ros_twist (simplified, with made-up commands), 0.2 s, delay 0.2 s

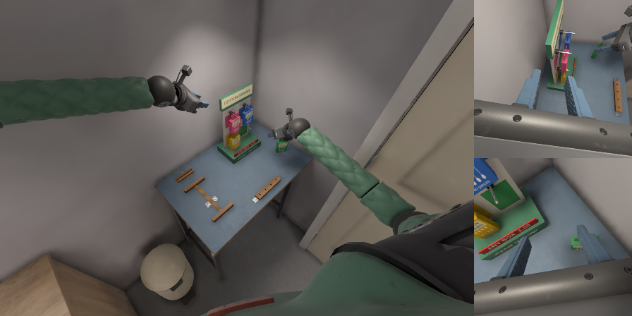R 797 -527 945, 70 0 -72, -1 -100 -1, 69. L 827 -179 1208, 44 -65 -61, -89 -37 -25, 36. Base. Head -23 49. Camera 136 -35 1693, 60 -25 -76, -39 -92 0

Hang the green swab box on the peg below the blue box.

right_twist: {linear: {x: -0.050, y: -0.081, z: -0.102}, angular: {x: 0.02, y: 0.00, z: -0.28}}
right_gripper: {position: 0.069}
left_twist: {linear: {x: 0.000, y: 0.000, z: 0.000}, angular: {x: 0.00, y: 0.00, z: 0.00}}
left_gripper: {position: 0.036}
cmd_vel: {linear: {x: 0.000, y: 0.000}, angular: {z: 0.00}}
head: {pan: 0.00, tilt: 0.00}
